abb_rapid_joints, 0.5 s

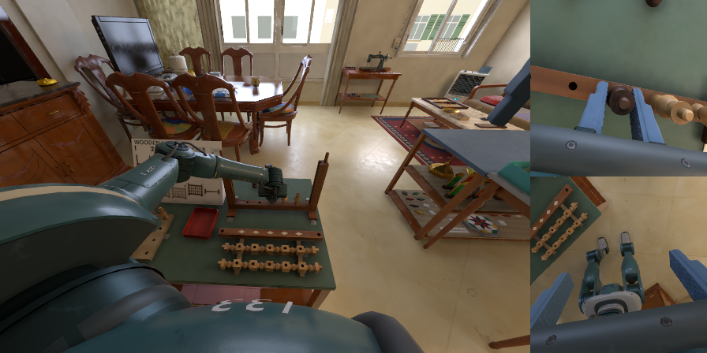R joints 152 27 -121 89 -38 97 -131, 393 -138 590, 0 0 -100, 0 -100 0, 110. L joints 70 39 -102 77 -128 58 -96, 574 292 82, 36 20 -91, 48 -88 -1, 25. Torso joints 483. Base. Head 31 41. Camera 102 44 660, 65 39 -65, 52 -86 0
T_ROB_R: MoveAbsJ [152.3,27.0,-120.9,88.6,-37.6,97.1,-130.7], vmax, fine, tool0;
T_ROB_R: g_MoveTo 110.0;
T_ROB_L: MoveAbsJ [70.3,39.3,-101.7,76.6,-128.1,57.9,-96.5], vmax, fine, tool0;
T_ROB_L: g_MoveTo 25.3;
Set_torso [483.2];
Set_base [0.0,0.0,0.0];
Set_head [31.0,40.5];

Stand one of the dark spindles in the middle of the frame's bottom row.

T_ROB_L: MoveAbsJ [69.5,38.7,-101.8,75.4,-128.4,57.1,-96.3], vmax, fine, tool0;
T_ROB_L: g_MoveTo 15.3;
Set_base [-0.2,0.1,0.0];
